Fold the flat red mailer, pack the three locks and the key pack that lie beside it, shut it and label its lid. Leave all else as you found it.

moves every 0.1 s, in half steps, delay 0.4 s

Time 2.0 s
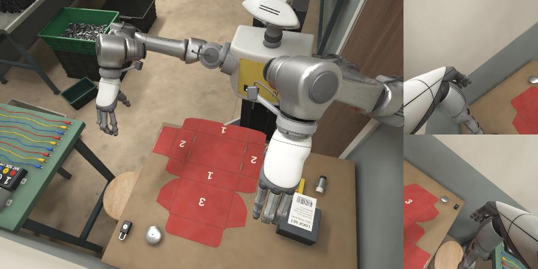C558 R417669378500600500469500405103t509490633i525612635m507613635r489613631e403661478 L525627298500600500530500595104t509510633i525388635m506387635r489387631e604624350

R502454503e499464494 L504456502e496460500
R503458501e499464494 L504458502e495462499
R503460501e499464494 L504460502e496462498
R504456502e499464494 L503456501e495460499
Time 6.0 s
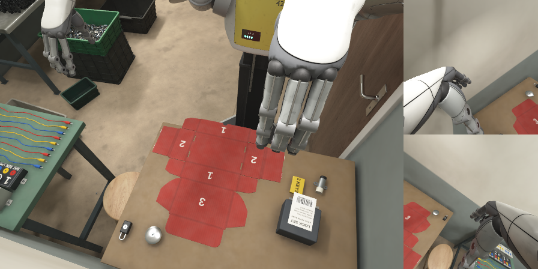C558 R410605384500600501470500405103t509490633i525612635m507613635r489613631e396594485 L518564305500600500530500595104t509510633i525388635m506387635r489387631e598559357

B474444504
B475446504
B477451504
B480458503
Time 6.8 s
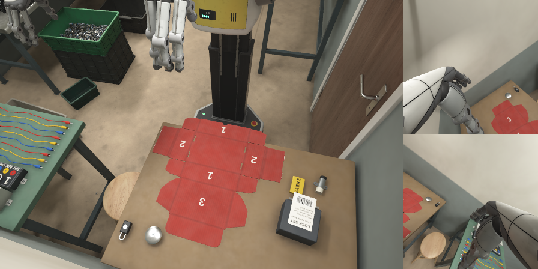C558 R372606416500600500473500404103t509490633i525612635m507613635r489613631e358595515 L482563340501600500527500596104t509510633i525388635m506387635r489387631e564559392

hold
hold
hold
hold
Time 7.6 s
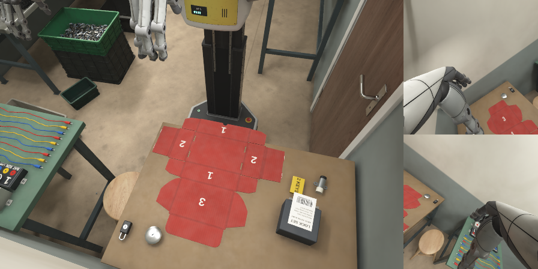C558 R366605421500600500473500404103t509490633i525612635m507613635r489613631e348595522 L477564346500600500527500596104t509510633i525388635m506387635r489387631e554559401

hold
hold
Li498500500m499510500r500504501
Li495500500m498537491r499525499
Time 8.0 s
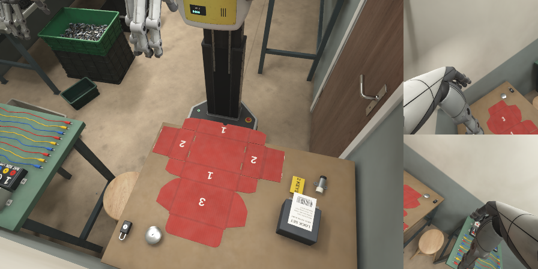C558 R365606422500600500473500404103t509490633i525612635m507613635r489613631e348595523 L475563346500600500527500596104t509510633i525388635m506387635r489387631e554559401

Li493500500m499559467r499561478
Li494500500m501551450r500564450
Li496500500m501528459r502540444
Lr502511461
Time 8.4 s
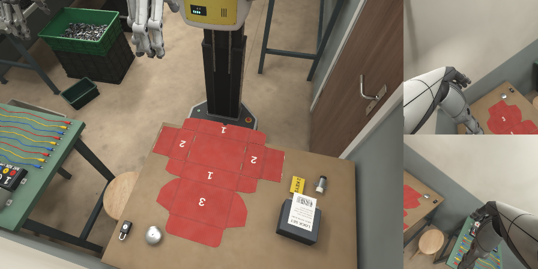C558 R365606422500600500473500404103t509490633i525612635m507613635r489613631e348595523 L476563346500600500527500596103t509510633i524387635m506393635r489389632e554559401

Lm501502492r501501488
Lm501500495r500500496
hold
Ri498500500m499490500r500496501
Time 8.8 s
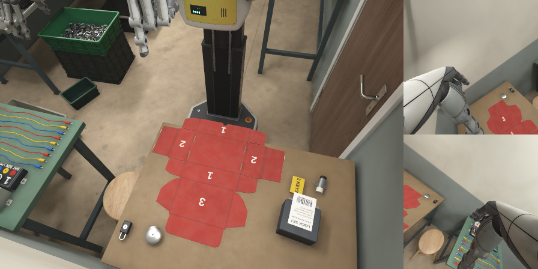C558 R365606422500600500473500404103t509490633i525612635m507613635r489613631e348595523 L476564346500600500527500596074t509510633i517388634m506452586r489457580e554559401

Ri495500500m498463491r499475498
Ri493500500m499441467r499439478
Ri494500499m501449450r500437450
Rm501472459r502460445
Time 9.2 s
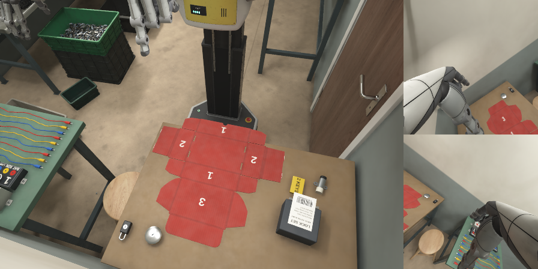C558 R365606422500600500473500404103t509490633i525612635m507612635r489613631e348595523 L476563346500600500527500596073t509510633i516390635m507453580r489457572e554559401

Rr502489462
Rm501498493r501501487
Rm501500495r500500495
R507504500t500504501i499500500 L507504503
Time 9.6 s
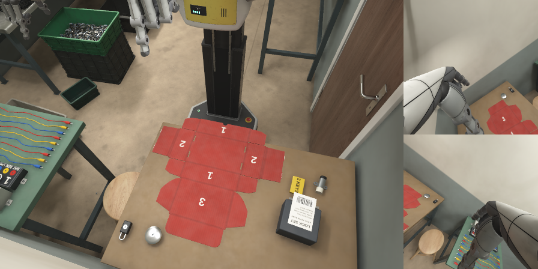C558 R365606422500600500473500404074t509490633i518610635m506551595r488547597e348595523 L476563346500600500527500596073t509510633i516390635m507453580r489457572e554559401

R517520494497496499500t501508501i499497500m500500498 L515524505
R530538484493492500500t502510501i500494500 L525546506501500497500
R546556475488488500500t502511500i500491500 L535570505
R553568468487486498500t502509499i500491499 L543586505502502496500
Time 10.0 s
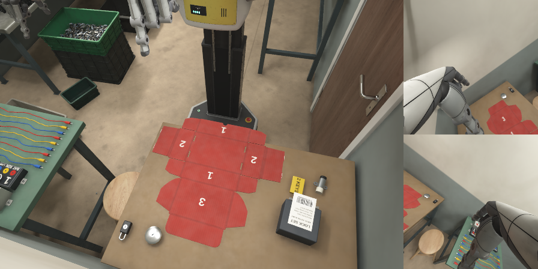C558 R365606422500600500473500404071t509490633i517608636m507547581r489544572e348595523 L476564346500600500527500596073t509510633i516390635m507453580r489457572e554559401

R558576465487486498500t502509500i500490500 L546594507
R560580464485484498500t502509500i500490500 L545596508502502496500e561544489
R558582465485484498500t501505500i500495500 L545596508502502496500
R558580468485484498500t501504500i500497500 L546594510502502496500
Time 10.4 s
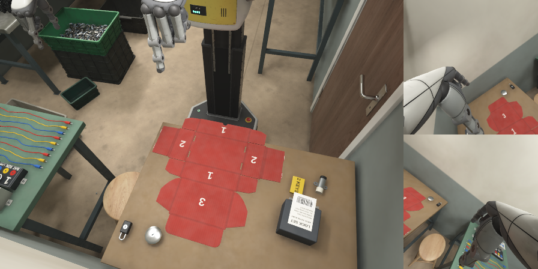C558 R372616417501600494480495402054t511502634i516599636m507547580r489543571e347598523 L481576347502600500527499596073t509510633i516390635m507453580r489457572e562564398

R559580467486484499500t501503500i500497500 L546596510
R560580464486486499500t501503500 L546598507503500498500
R559580462485486498500t500499500i500499500 L546598507504502495500
R558580465485484498500t500508500i500492499m500500498r500500499 L545596506e544544504
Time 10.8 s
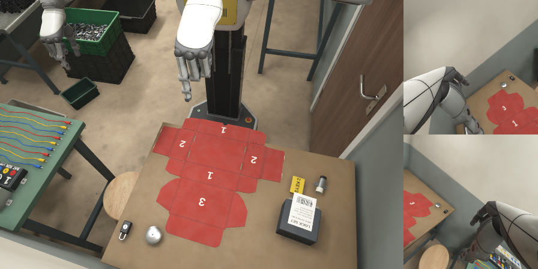C558 R385634409503599484491485402040t512512634i516589636m507547580r489543571e345611518 L491597349505600501529498596073t509510633i516390635m507453580r489457572e576574396

R558582465486484499500t500499500i500499500m500500499r501500500 L545596508502500496500e544540507
R558580465486484499500i500499500m500500501 L546596510502500496500e539542507
R558580465485484498500t500498500i500504500m500500501r500500501 L545598508502502496500
R557582463485484498500 L545598508502502496500
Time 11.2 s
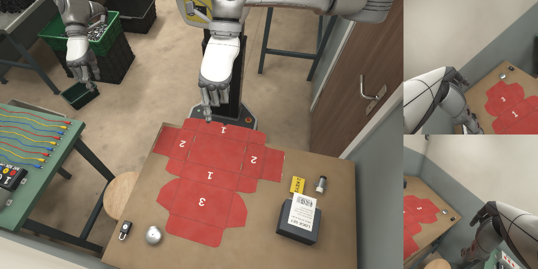C558 R398652400507596474502474403037t513513634i516587636m507547580r489543571e346632510 L500619350508600503530495595073t509510633i516390635m507453580r489457572e588585396

R557582463487486498500 L545598508502502496500
R556580464487486498500t500501500 L545596508502502496500
R556580464485484498500 L545596508
R556582464485484498500 L543596509501500497500e529542513
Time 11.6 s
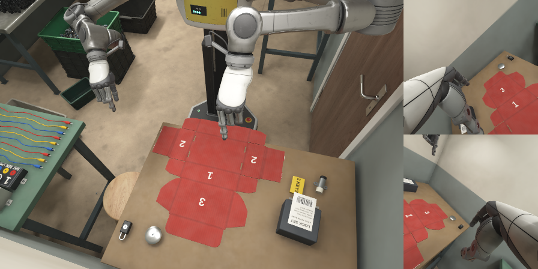C558 R410670391512593466513464408036t513514634i516585635m507547580r490543571e353655504 L510641352510599504530493595073t509510633i516390635m507453580r489457572e598594398

R556582464486484499500 L543596509501500495500e523538512
R556580464486486499500 L543598509502502496500
R555580463485486498500 L544598507501502497500
R553578464485486498500 L544596507501502497500
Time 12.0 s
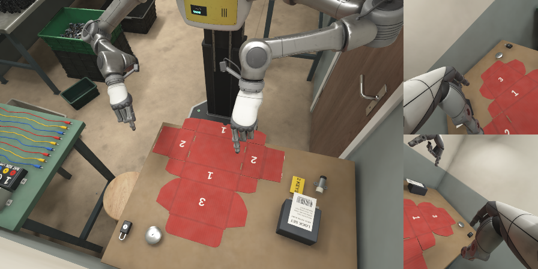C558 R423688383518589458523455414035t513515634i516586635m507547580r489543572e364673500 L519663353513599505531491595073t509510633i516390635m507453580r489457572e606605401

R552578466487486498500 L543598509502500496500
R544570469487486498500 L541596510501500497500e515542514
R534554475489490497500 L541596510501502497500
R521536485493494500500 L540594509500502496500
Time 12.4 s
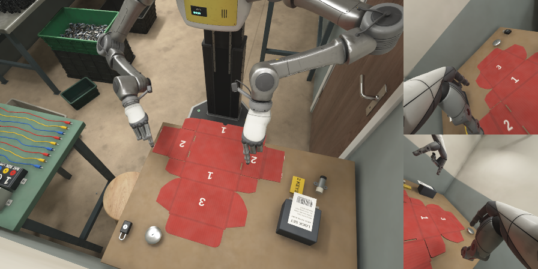C558 R436706374524584451532446422035t513515634i516586635m507547580r489543572e375687496 L529685354516599506532489594073t509510633i516390635m507453580r489457572e612614404

R509516495 L540592509500502496500
R500502500 L537582508501500497500
R498498501499500498500 L529564506501500497500
L517544506
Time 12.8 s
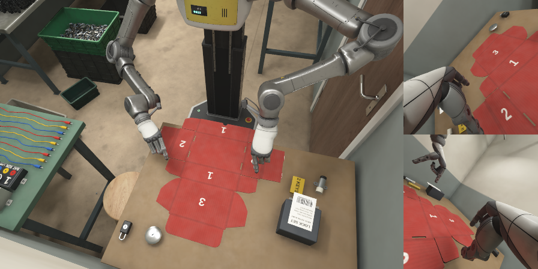C558 R446720367529579447538439430035t513515634i516586635m507547580r489543572e385693492 L538706356519598508532486594073t509510633i516390635m507453580r489457572e616624408

L508520505
hold
hold
hold
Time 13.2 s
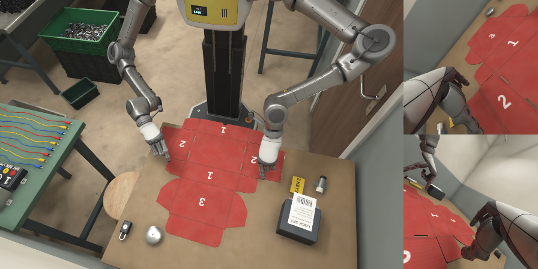C558 R447721367530579446539438431035t513515634i516586635m507547580r489543572e387694491 L546723357521597508533485593073t509510633i516390635m507453580r489457572e618633411

hold
R498498504
R497496507 L498496504
hold
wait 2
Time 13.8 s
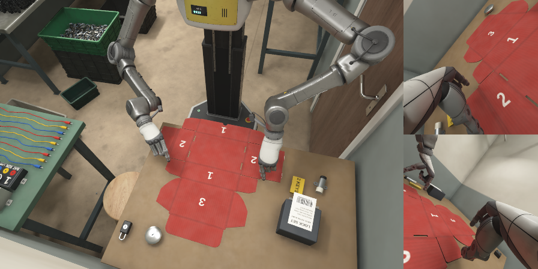C558 R446721367530579446539438431035t513515634i516586635m507547580r489543572e387694491 L546725357521597508533485593073t509510633i516390635m507453580r489457572e618635412

R498514501 L498514501e491504493
R498530501 L498528501
R498534501 L498532501
R499528503 L499530503
R499524503 L498524504
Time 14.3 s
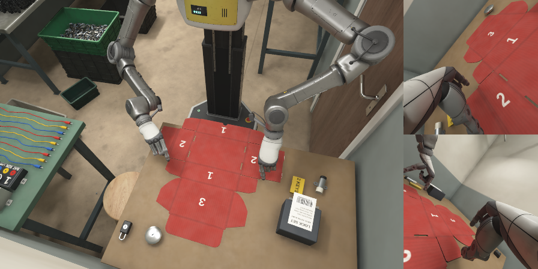C558 R446721367530579446539439431035t513515634i516586635m507547580r489543572e386694491 L546724358521597508533485593073t509510633i516390635m507453580r489457572e618635412

R502522503 L499520505
R510514508 L494512513
R514502515 L489502521
R501500525500494500500 L482502529
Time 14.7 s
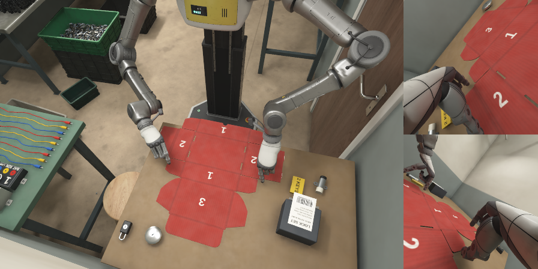C558 R446728367530579446539439431035t513515634i516586635m507547580r489543572e388695492 L546731357521597508533485593073t509510633i516390635m507453580r489457572e616639411

R485500533500488500500t500497500 L475500536
R471500541500484500500t499496500 L467500543i502499500
R464500549502482499500 L462500549
R464500552502480499500 L462500553
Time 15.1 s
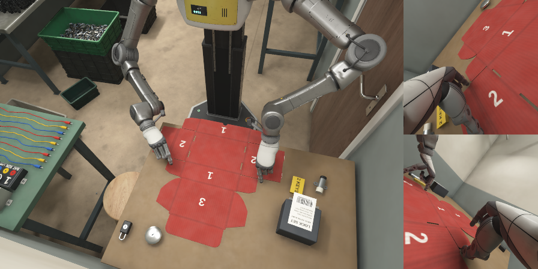C558 R448731368530579446539438431032t513518634i516586635m507547580r489543572e391697493 L545734359521597508533486593073t509510633i515388634m507453580r489457572e616641412

R464500552500480500500t499495501 L462500553i503501501e480516491
R464500552500482500500t499494501 L464500552
R464500549502484499500 L463500550
R469500542502490499500 L468500545
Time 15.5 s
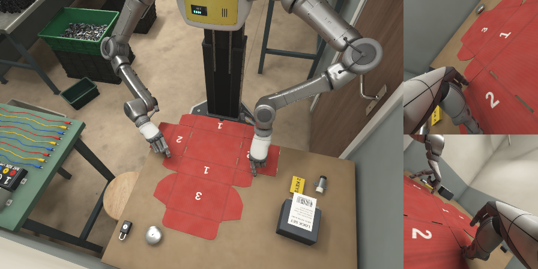C558 R443731377535579450546439436032t513518634i516586635m507547580r489543572e378688495 L538734367521597507532486594074t509510633i515387634m507453580r489457572e614645412

R477502535t499494500 L475500536i501502501
R489502521t499493500 L487500522i501503501
R498502508
L499502503i501503501
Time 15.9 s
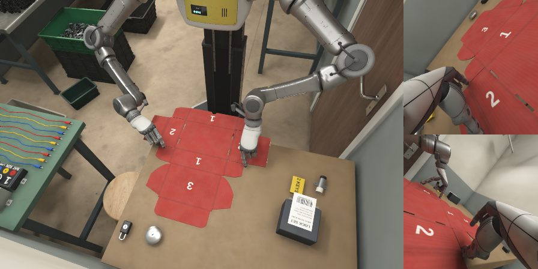C558 R435730387541579455554439443033t513517634i516586635m507547580r489543572e365674496 L530734378521598507532486594074t509510633i517386634m507453580r489457572e611649411

hold
Rt499493500
Li502503501
hold
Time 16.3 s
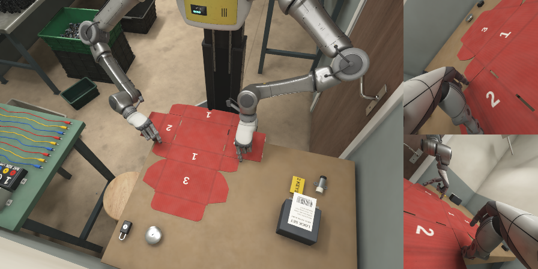C558 R432730392542579456555439443034t513517634i516586635m507547580r489543572e362671499 L527734382521597507532486594074t509510633i517387634m507453580r489457572e609652410

Rt499492499
hold
Li502504501
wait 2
Rt499493501
Li502505502
Li502507502
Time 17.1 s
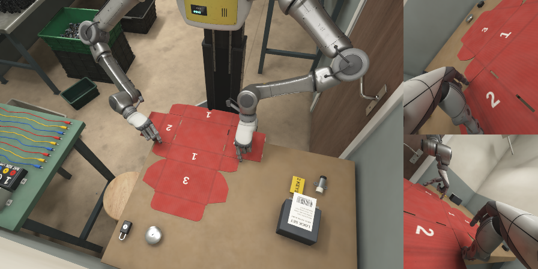C558 R432730392542579456555439443035t513515633i516586635m507547580r489543572e362671499 L527734382521598507532486594074t509510633i516387634m507453580r489457572e609652410

Li502508503
Li502510503
L502502503i502511503
hold
Li502510502
hold
Li501509502
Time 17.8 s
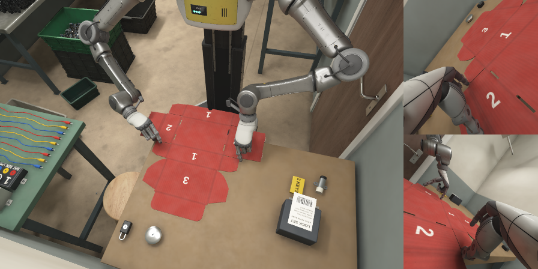C558 R432730392542579456555439443035t513516634i516586635m507547580r489543572e362671499 L527734382521598507533486594073t509510633i516389635m507453580r489457572e609652410

Rt499493500
hold
hold
hold
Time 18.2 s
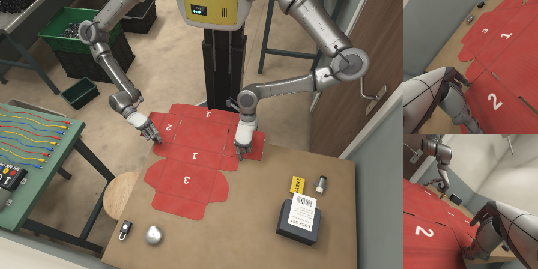C558 R432730392542579456555439443035t513516634i516586635m507547580r489543572e362671499 L527734382521598507533487594070t509510633i517394636m507453580r489457572e609652410

hold
R489500493495494496500t499494500 L505484504501504502500
R476498487492488491500 L501466509500508504500
R471496482491486489500 L476468522500516507500i500495499
R474492483489486490500t500502500 L449482540499522510500i499489498e489504493
R483494491494490494500t501504500 L434494553498524513500i499488497e476518491
R496496500t501505500 L427502558498524513500i499492498
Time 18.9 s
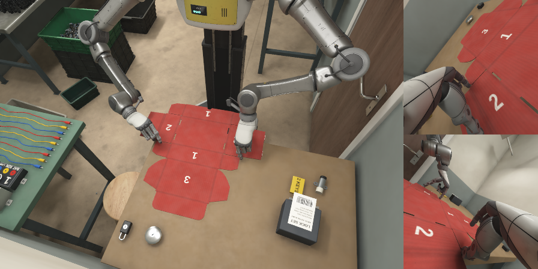C558 R431730391544578456555437445035t513516634i516586635m507547580r489543572e362670497 L527732383520598506534487593067t509510633i517400637m507453580r489457572e610651411

L426504559501526513500
L426504556501526513500
L429504552498524513500e462534495
L434506546498522513500e462530495
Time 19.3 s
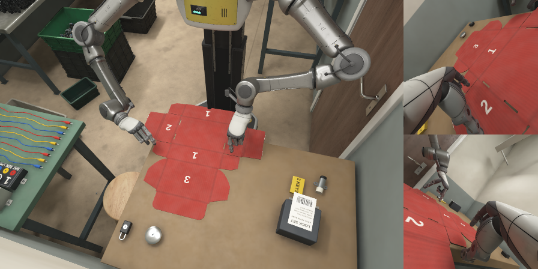C558 R426729388553572456556431454038t512513634i516586635m507547580r489543572e361665489 L517728389514599503548491587072t509510633i517391635m507453580r489457572e609652410

L449512535501518509500
L466520525500512507500
L485524514
L498526508493502504500
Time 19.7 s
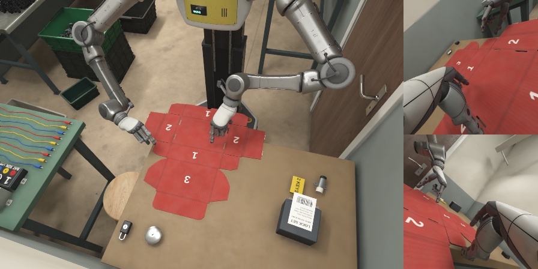C558 R426729388553572456556431454035t513515634i516586635m507547580r489543572e361664489 L500729401505600500564497577074t509510633i517388634m507453580r489457572e601660409

L504518507483500506500
L504508511473500509500
L504504511467500511500e511540538
L504504511464500510500e508538537
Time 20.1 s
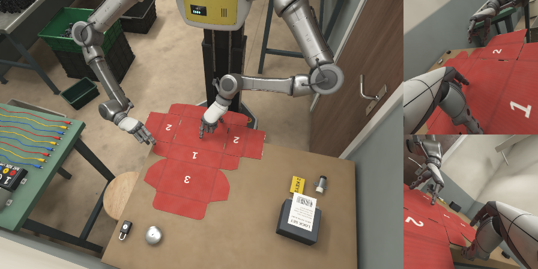C558 R426729388554572456556431454035t513515634i516586635m507547580r489543572e361665489 L491733407500600499571500570074t509510633i517388634m507453580r489457572e596666410

L505504509468500510500e506532534
R504498500 L504504507475498508500e505526527
R515500494
R525500487 L501502502497500502500
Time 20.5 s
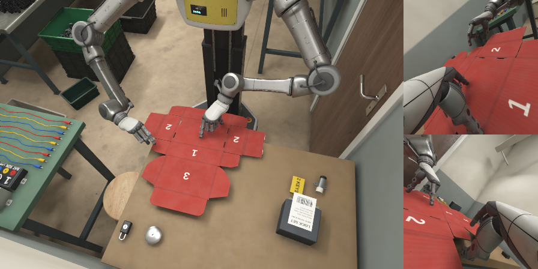C558 R426729388553572456556431454035t513515634i516586635m507547580r489543572e361665489 L492736407495598481571517568074t509510633i516387634m507453580r489457572e598674417

R532500483
R536498483
R535498484
R530500487 L504500500
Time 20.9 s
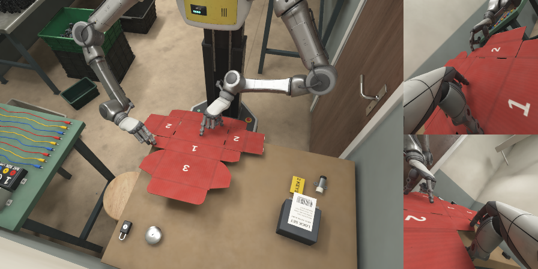C558 R427729388554572456556431454035t513515634i516586635m507547580r489543572e361665489 L492736408490593464570532564074t509510633i516387634m507453580r489457572e598679422

R516498492 L505498497507504496500t500498500
Ri500499500 L505498492514508492500
L504494488521512488500t500499500
L504490488526516485500
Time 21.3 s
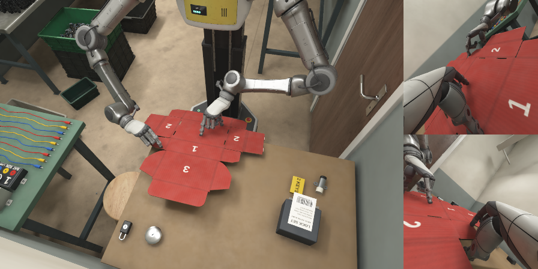C558 R434729384554572456556431454035t513515634i516586635m507547580r489543572e364668485 L492736408490593465570532564075t509511633i516387634m507453580r489457572e598679422

L503490486529516483500e490428441
L503490486529516483500t500499500e482422439
L502490485529516483500
L502492485527518484500t500501500
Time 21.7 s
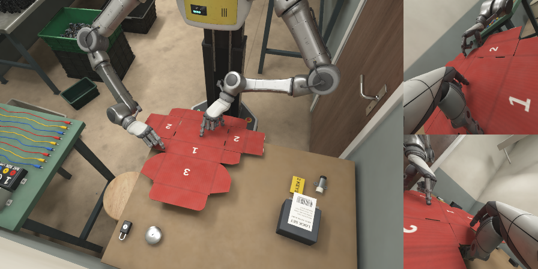C558 R436729383553572456556431454034t513516634i516586635m507547580r489543572e365669484 L492736407494596474575521563074t509510633i516387634m507453580r489457572e599674417

L502494485521522485500
R504496502 L502498485515526486500
R509480504 L503500486509526492500i500501500
R518464503 L506504490506522494500
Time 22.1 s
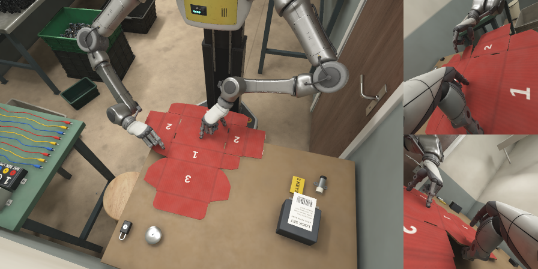C558 R436729383553572456556431454035t513515634i516586635m507547580r489543572e365669484 L493734405505600496583498555073t509509633i516387634m507453580r489457572e596658405

R528458497501500502500t500501500 L506502490503520493500
R539460491503500505500 L506502490500522493500
R549470485506500506500t500502500 L506502490498526497500i502501501
R550482482507500508500 L506502490495530499500
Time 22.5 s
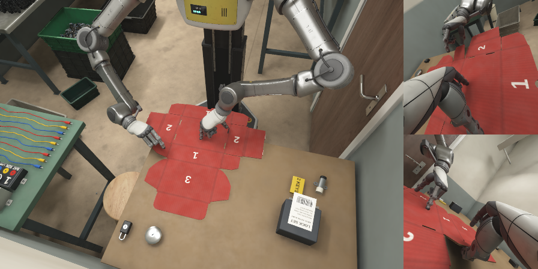C558 R437728383554572456556431454035t513515634i516586635m507547580r489543572e365668485 L494733402514599506591485538074t509511633i515388634m507453580r489457572e591645397

R533490489t501503500 L506502494495520499500
R515494498501500502500 L503502501
hold
R499498503
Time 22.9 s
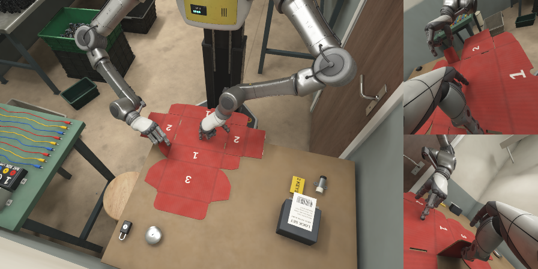C558 R445720381551575458558434453036t513514634i516586635m507547580r489543572e365667483 L495733399517599503596483521074t509510633i516387634m507453580r489457572e589638394

R503500501501500502500 L501502502499502498500i501501500
R525506492504500507500 L502502496496514500500
R548512483510500513500t500502500 L505504492492526502500e488480491
R556524481514500515500 L506506490490532503500e487474489
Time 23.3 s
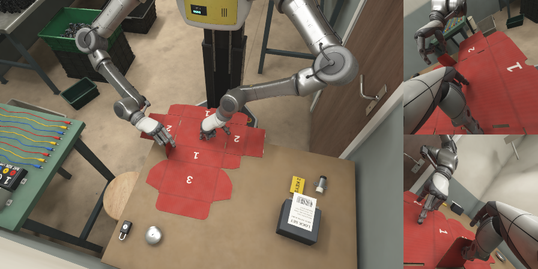C558 R449719379549577459559436451035t513515634i516586635m507547580r489543572e366667480 L495733398516599499598484513074t509510633i517388634m507453580r489457572e588636393

R552532483512500516500 L504506488489532504500
R541536487511500514500 L504512491492528510500i501502501
R529530494509502511500 L504518495495522515500i501503501
R510498501 L505522497499512517500i501504501
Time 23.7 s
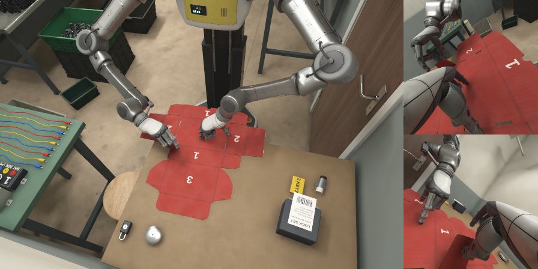C558 R454721378546581463562441449034t513516634i516586635m507547580r489543572e368667476 L495733396515599494599485504074t509510633i516388634m507453580r489457572e588634393

R494462513501504502500t500499500 L506526499502504515500i502505501
R482438532500506500500t500499500 L505522501501502506500i502506502
R481434553499506498500 L504518502499500498500i501508503
R484444575497506495500t500499500 Lt500498501i502509503
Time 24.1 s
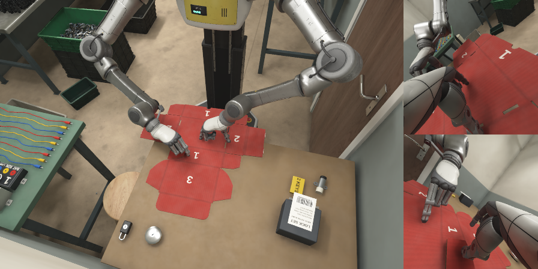C558 R462729374537588470568452444033t513517634i516586635m507547580r489543572e374668467 L495735394504599486599494484074t509510633i516388634m507453580r489457572e590633393

R493460593497506495500 Li502510503
R508482603495504496500 Lt500496501
R521502606495500496500 Li502510502
R529514606495500496500 Lt501495501
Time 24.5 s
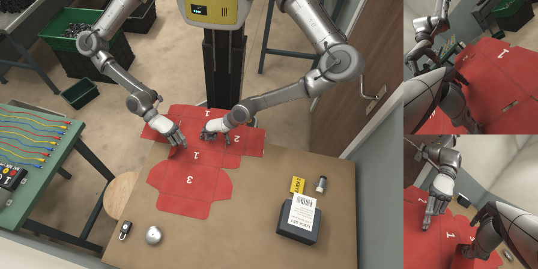C558 R460718381535588468566453441034t513516634i516586635m507547580r489543572e368666474 L495736393495599486598502481075t508512632i516389634m507453580r489457572e594637396

R532518604497500495500 Lt501495502i503510502
R532518604497500495500 Lt501494502i503511503
R531518603495498496500 Lt501493502i503512503
R531518603495498496500 Lt501493502
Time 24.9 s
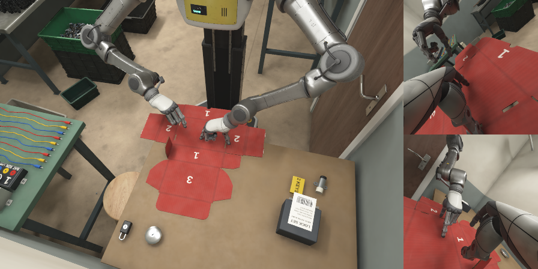C558 R460713403537586465562449441034t513516634i516586635m507547580r489543572e365674496 L495736393495599486598503481075t508513632i516390635m507453580r489457572e594637396

R533522602496500493500 Lt501492502
R530538589495500491500
R524556572493498492500 L505518501t501491503
R516576539492498491500 L505518501501500497500
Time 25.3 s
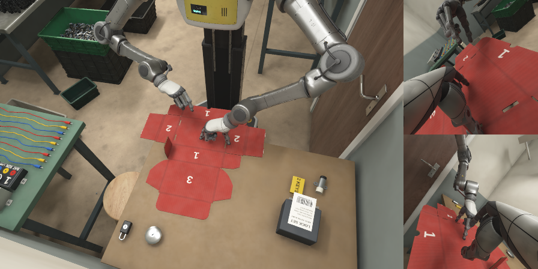C558 R467717425539584462561445443034t513516634i516586635m507547580r489543572e370683520 L495736393495599486598503481075t508513632i516390635m507453580r489457572e594637396

R508582505491500489500 Lt502490502
R502554476493500492500 Lt501490502
R501516460
R500484461499500498500i500501500 Lt501491502
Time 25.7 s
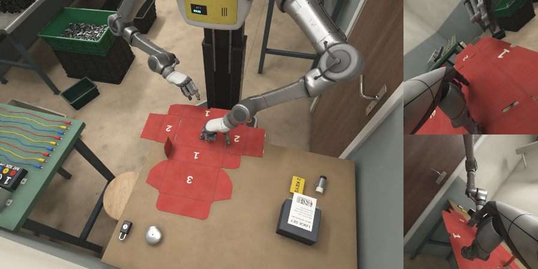C558 R473725445544580458558439445034t513516634i516586635m507547580r489543572e380688544 L495736393495599486598502482075t508513632i516390635m507453580r489457572e594637396

R500462472 Lt501492502
R498448480502504503500 Lt501494501
R497442479505510504500 L505518504i504512503
R496446470507518508500t501506500
